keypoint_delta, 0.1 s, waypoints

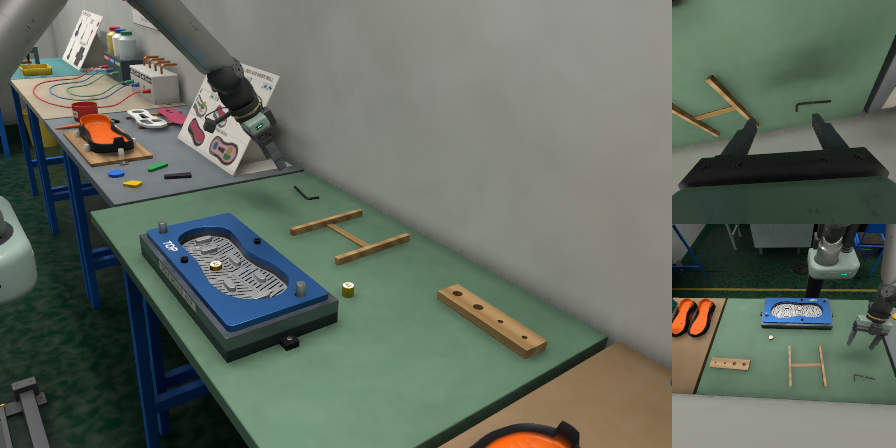R -127 408 1239, 44 88 19, -40 0 91, 80. Base. Camera 538, 2 42 91, 100 -4 0

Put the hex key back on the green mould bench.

R491487488485508495484507495 B500501500
